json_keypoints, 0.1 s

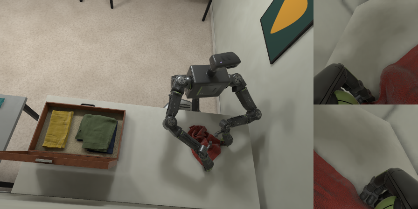R 606 -57 16, 0 -1 -100, 76 65 -1, 27, tips 14 25 124, 21 67 125, 4 66 125, -13 66 122, -28 70 110. L 468 117 31, -1 -1 -100, -87 -48 1, 1, tips 16 -36 125, 21 -51 126, 4 -52 126, -13 -47 122, -27 -49 109. Base. Camera 770 -616 1516, -42 15 -90, 13 99 10
{"right": {"points": [606.3, -55.2, 136.2, 588.5, -71.7, 16.4, 623.9, -41.4, 16.0], "thumb": [14.3, 24.8, 124.2], "index": [21.2, 66.5, 125.4], "middle": [4.0, 66.2, 125.2], "ring": [-12.9, 65.6, 121.5], "little": [-27.6, 70.3, 109.6]}, "left": {"points": [468.6, 117.6, 150.7, 458.8, 111.5, 30.8, 476.8, 121.5, 30.6], "thumb": [15.5, -36.0, 125.1], "index": [21.4, -51.2, 126.0], "middle": [4.2, -52.0, 125.7], "ring": [-12.8, -46.6, 121.8], "little": [-27.3, -48.6, 108.8]}, "base": [0.0, 0.0, 0.000]}

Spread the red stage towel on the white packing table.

{"right": {"points": [606.0, -55.3, 133.1, 591.4, -69.1, 13.2, 620.6, -44.0, 13.0], "thumb": [15.4, 28.6, 124.4], "index": [21.2, 61.5, 125.4], "middle": [4.0, 61.2, 125.2], "ring": [-12.9, 60.6, 121.5], "little": [-27.5, 65.4, 109.6]}, "left": {"points": [468.6, 117.7, 150.8, 459.0, 111.8, 30.9, 476.5, 121.5, 30.7], "thumb": [20.2, -74.2, 105.5], "index": [18.7, -29.9, 115.9], "middle": [4.9, -41.0, 119.8], "ring": [-12.8, -47.4, 121.8], "little": [-28.0, -49.5, 109.7]}}
